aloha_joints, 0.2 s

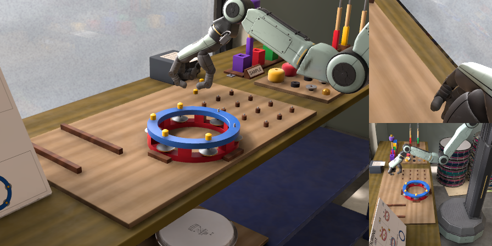R joints 2 24 89 12 -79 -19, 720 44 824, -1 0 -100, 95 33 -1, 14, tips 22 33 129, 23 80 131, 8 52 89, -13 48 79. Torso joints 595. Camera -97 1175 1320, 55 -74 -40, -80 -60 1
[0.026, 0.426, 1.551, 0.217, -1.373, -0.335, 0.12, 0.022, 0.033, 0.129, 0.023, 0.080, 0.131, 0.008, 0.052, 0.089, -0.013, 0.048, 0.079, 0.595]

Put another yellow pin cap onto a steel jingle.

[0.076, 0.457, 1.470, 0.217, -1.320, -0.353, 0.12, 0.022, 0.033, 0.128, 0.023, 0.080, 0.131, 0.008, 0.053, 0.089, -0.013, 0.048, 0.079, 0.595]
